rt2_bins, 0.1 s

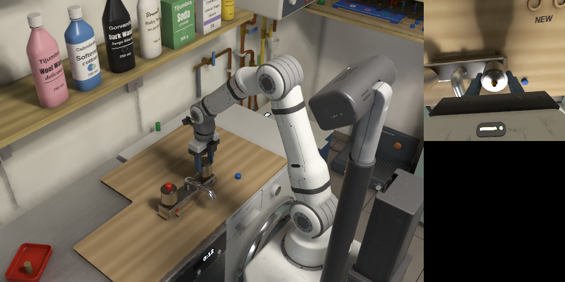R 511 -43 102, 0 0 -100, 0 -100 0, 53. Base. Camera -306 886 1147, 51 -61 -61, -77 -64 0

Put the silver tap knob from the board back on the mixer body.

0 128 128 126 128 128 125 154 128 128 128
